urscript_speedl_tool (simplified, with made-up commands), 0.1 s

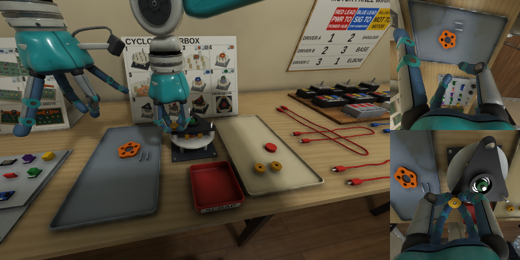R -52 190 262, 0 100 0, 79 0 -62, 19, tips 0 -16 123, 16 0 123, 0 16 123, -16 0 123. L -215 129 231, 0 100 0, 88 0 -47, 22, tips 0 18 123, 92 0 112, 0 -18 123, -91 0 113. Base. Head -10 38. Camera 289, 0 62 79, 100 0 0

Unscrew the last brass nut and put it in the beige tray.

right: speedl(in_tool([-0.004, 0.002, 0.000, 0.01, -0.03, -1.11]), a=5)
right: rq_move(247)
right: set_thumb([0.000, 0.000, 0.000])
right: set_index([0.000, 0.000, 0.000])
right: set_middle([0.000, 0.000, 0.000])
right: set_ring([0.000, 0.000, 0.000])
left: speedl(in_tool([0.000, 0.000, 0.000, 0.00, 0.00, 0.00]), a=5)
left: rq_move(211)
left: set_thumb([0.000, 0.000, 0.000])
left: set_index([0.000, 0.000, 0.000])
left: set_middle([0.000, 0.000, 0.000])
left: set_ring([0.000, 0.000, 0.000])
set_base([0.000, 0.000, 0.00])
set_head([0.00, 0.00])
